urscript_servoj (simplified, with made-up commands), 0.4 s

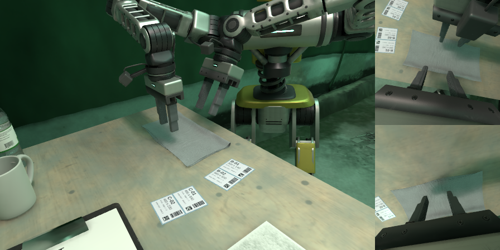R joints -46 126 43 109 -69 75 -93, 416 -285 952, 0 0 -100, -71 -70 0, 46. L joints 114 -8 -101 99 -98 58 -111, 359 -194 969, 37 -37 -85, -71 -71 0, 48. Torso joints 355. Camera 1009 -69 1255, -86 -24 -45, -22 97 -10
right: servoj([-0.7961, 2.1998, 0.7518, 1.8943, -1.2070, 1.3071, -1.6287])
right: rq_move(148)
left: servoj([1.9929, -0.1450, -1.7675, 1.7194, -1.7145, 1.0087, -1.9335])
left: rq_move(144)
set_torso([0.355])

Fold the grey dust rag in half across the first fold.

right: servoj([-0.7905, 2.1968, 0.7510, 1.8698, -1.2014, 1.3211, -1.6542])
left: servoj([1.9616, -0.2522, -1.7754, 1.5995, -1.7219, 1.0034, -1.9426])
